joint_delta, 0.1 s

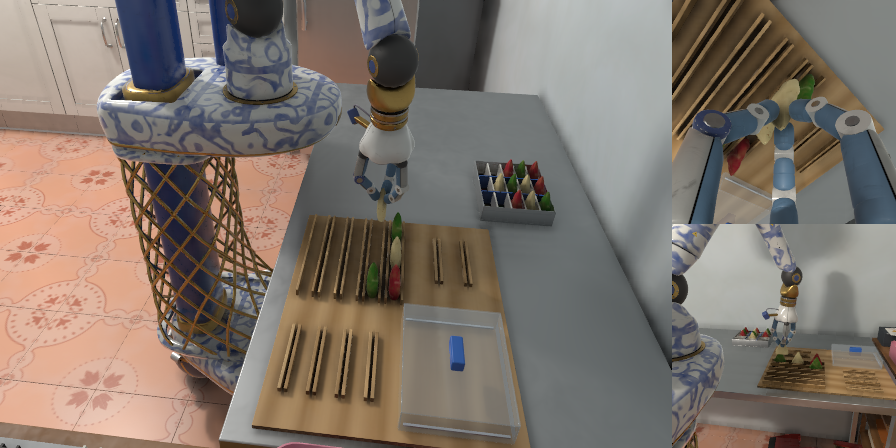R joints 43 31 -2 119 12 36 -69, 344 -251 118, 1 13 -99, 97 25 4, 11, tips 0 -13 147, 12 7 146, -11 6 146. Torso joints 579. Base. Camera 354 -1044 629, -10 80 -60, 99 13 2

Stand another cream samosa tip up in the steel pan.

R441473503499496522563489t500503498i497497498m503497499 B500500500
